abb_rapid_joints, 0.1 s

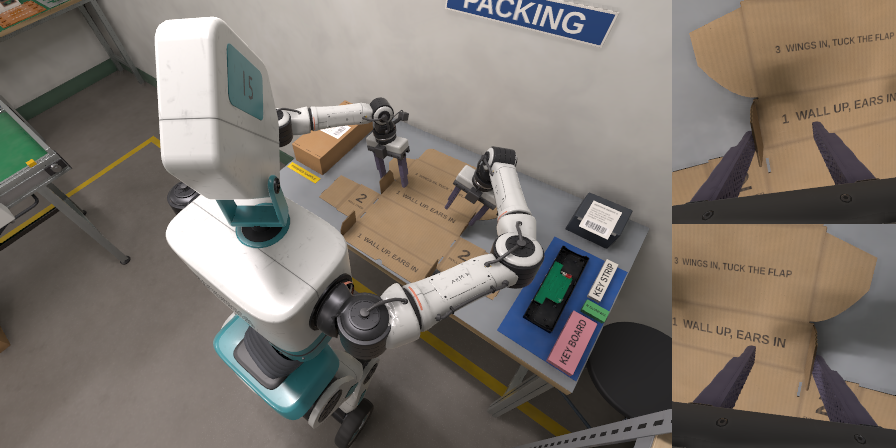R joints 87 32 -95 63 -79 77 -149, 590 -198 65, 1 21 -98, -2 -98 -21, 75. L joints 87 11 -95 51 -79 76 -142, 595 47 64, -1 -21 -98, -2 -98 21, 76. Torso joints 326. Base. Camera -110 -385 976, 40 43 -81, 62 -78 -10
T_ROB_R: MoveAbsJ [87.3,32.1,-95.2,63.3,-78.8,76.6,-149.3], vmax, fine, tool0;
T_ROB_R: g_MoveTo 75.3;
T_ROB_L: MoveAbsJ [86.8,10.8,-94.9,51.4,-79.4,76.3,-142.1], vmax, fine, tool0;
T_ROB_L: g_MoveTo 75.7;
Set_torso [326.2];
Set_base [0.0,0.0,0.0];

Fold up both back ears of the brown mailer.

T_ROB_R: MoveAbsJ [85.6,32.0,-92.9,62.3,-76.0,75.1,-151.1], vmax, fine, tool0;
T_ROB_R: g_MoveTo 75.1;
T_ROB_L: MoveAbsJ [85.3,11.3,-92.9,52.0,-78.0,73.7,-142.9], vmax, fine, tool0;
T_ROB_L: g_MoveTo 75.5;
